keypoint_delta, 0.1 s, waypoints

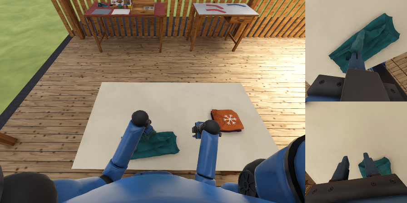R 279 768 298, -2 96 26, -8 26 -96, 40. L -42 702 285, 6 99 15, 76 6 -65, 2. Base. Head -3 54. Camera 911, 0 81 58, 100 0 0

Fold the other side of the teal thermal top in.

R500500499499500502500501502 L471501445512496519514499506 B501500500 E503501
